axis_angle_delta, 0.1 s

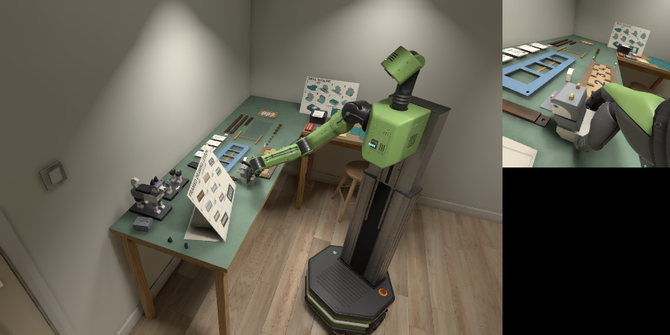R 361 -558 36, 16 -30 -94, -87 -49 1, 50, tips 15 13 124, 24 78 125, 6 78 125, -10 40 61. Base. Camera 1212 553 1072, -50 -65 -57, -80 60 2

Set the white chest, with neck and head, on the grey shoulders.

position: 0.0 0.0 2.3; rotation: -0.90 0.26 0.35 1.4; gripper: 3.6; thumb: 0.1 2.4 -0.4; index: -0.1 -1.2 -0.2; middle: 0.0 -1.3 -0.3; ring: 0.0 0.1 -0.2
base: 0.0 0.0 0.0
